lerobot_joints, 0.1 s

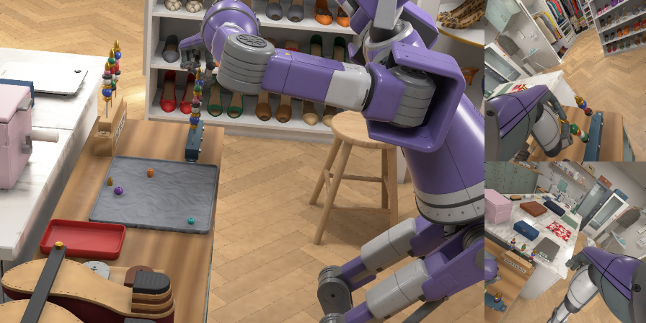R joints 149 58 -68 88 -96 103 -152, 517 -324 420, 0 0 -100, 100 0 0, 96, tips 15 -12 123, 21 106 124, 4 106 125, -13 107 122. L joints 131 13 -91 98 71 -62 49, 508 -136 172, 2 -2 -100, -73 69 -3, 1, tips 18 -35 106, 19 -57 108, 7 -45 63, -10 -43 55. Torso joints 349. Base. Camera 343 1640 879, 2 -89 -46, -99 -7 9
{"right_j1.pos": 149.2, "right_j2.pos": 58.4, "right_j3.pos": -68.3, "right_j4.pos": 87.9, "right_j5.pos": -95.7, "right_j6.pos": 103.1, "right_j7.pos": -152.2, "right_grip.pos": 100, "right_thumb_x.pos": 14.9, "right_thumb_y.pos": -12.0, "right_thumb_z.pos": 123.1, "right_index_x.pos": 21.1, "right_index_y.pos": 105.6, "right_index_z.pos": 124.2, "right_middle_x.pos": 3.9, "right_middle_y.pos": 106.3, "right_middle_z.pos": 125.3, "right_ring_x.pos": -12.5, "right_ring_y.pos": 106.7, "right_ring_z.pos": 121.6, "left_j1.pos": 131.0, "left_j2.pos": 13.1, "left_j3.pos": -91.0, "left_j4.pos": 98.5, "left_j5.pos": 70.9, "left_j6.pos": -62.1, "left_j7.pos": 49.1, "left_grip.pos": 1, "left_thumb_x.pos": 17.9, "left_thumb_y.pos": -34.9, "left_thumb_z.pos": 106.1, "left_index_x.pos": 18.5, "left_index_y.pos": -56.6, "left_index_z.pos": 108.0, "left_middle_x.pos": 6.6, "left_middle_y.pos": -44.9, "left_middle_z.pos": 62.7, "left_ring_x.pos": -9.9, "left_ring_y.pos": -43.1, "left_ring_z.pos": 55.5, "t1.pos": 349.2, "forward.pos": 0.0, "left.pos": 0.0, "turn_left.pos": 0.0}

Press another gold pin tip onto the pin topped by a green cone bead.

{"right_j1.pos": 149.2, "right_j2.pos": 58.4, "right_j3.pos": -68.3, "right_j4.pos": 87.9, "right_j5.pos": -95.7, "right_j6.pos": 103.1, "right_j7.pos": -152.2, "right_grip.pos": 100, "right_thumb_x.pos": 14.9, "right_thumb_y.pos": -12.0, "right_thumb_z.pos": 123.1, "right_index_x.pos": 21.1, "right_index_y.pos": 105.6, "right_index_z.pos": 124.3, "right_middle_x.pos": 3.9, "right_middle_y.pos": 106.3, "right_middle_z.pos": 125.3, "right_ring_x.pos": -12.6, "right_ring_y.pos": 106.7, "right_ring_z.pos": 121.6, "left_j1.pos": 130.8, "left_j2.pos": 13.1, "left_j3.pos": -91.1, "left_j4.pos": 98.6, "left_j5.pos": 70.6, "left_j6.pos": -62.0, "left_j7.pos": 49.3, "left_grip.pos": 0, "left_thumb_x.pos": 18.8, "left_thumb_y.pos": -42.3, "left_thumb_z.pos": 102.3, "left_index_x.pos": 19.6, "left_index_y.pos": -50.6, "left_index_z.pos": 104.9, "left_middle_x.pos": 6.6, "left_middle_y.pos": -44.9, "left_middle_z.pos": 62.7, "left_ring_x.pos": -9.9, "left_ring_y.pos": -42.3, "left_ring_z.pos": 56.2, "t1.pos": 349.2, "forward.pos": 0.0, "left.pos": 0.2, "turn_left.pos": 0.0}
